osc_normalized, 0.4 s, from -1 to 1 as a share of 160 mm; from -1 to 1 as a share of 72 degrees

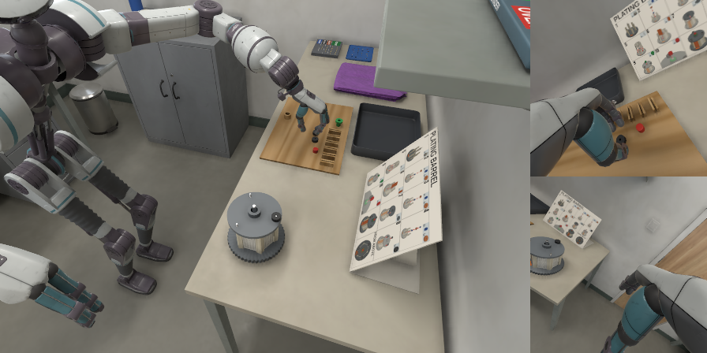R 515 -496 339, 0 0 -100, 100 0 0, 119, tips 21 -14 152, 30 130 154, 6 130 155. L 820 379 95, 0 -1 -100, -99 -16 0, 34, tips 22 -31 153, 34 -85 155, 9 -85 154. Base. Camera 915 -585 844, -20 65 -73, 96 27 -2

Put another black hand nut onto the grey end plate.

[0.000, 0.000, 0.000, 0.000, 0.000, 0.000, -1.00, 0.000, 0.000, 0.000, 0.000, 0.000, 0.000, 0.000, 0.000, 0.000, 0.015, 0.403, -0.168, 0.000, -0.001, 0.178, 0.43, 0.000, 0.000, 0.000, 0.000, 0.000, 0.000, 0.000, 0.000, 0.000, 0.000, 0.000, 0.000]
